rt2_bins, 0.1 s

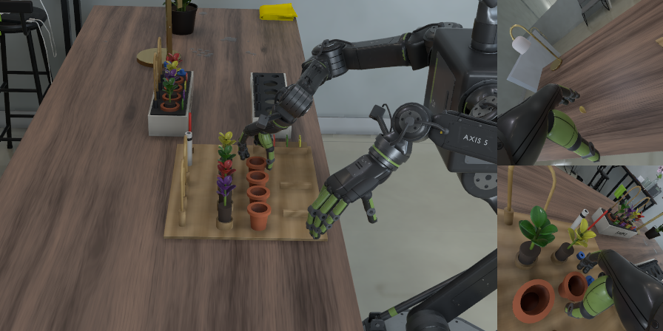R 502 -155 64, -1 0 -100, 74 -68 0, 67, tips 15 6 125, 23 88 125, 6 88 125, -10 40 66, -21 39 60. L 368 422 258, 0 0 -100, -96 -26 0, 96, tips 15 12 123, 21 -106 124, 4 -106 125, -13 -107 122, -28 -104 102. Base. Camera 576 1563 1008, -3 -87 -49, -100 1 3

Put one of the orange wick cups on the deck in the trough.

0 128 128 128 128 128 128 78 128 128 128 128 128 128 128 128 128 128 128 128 128 128 128 128 128 128 128 128 128 0 128 128 128 128 128 128 128 128 128 128 128 128 128 128 128 128 128 128
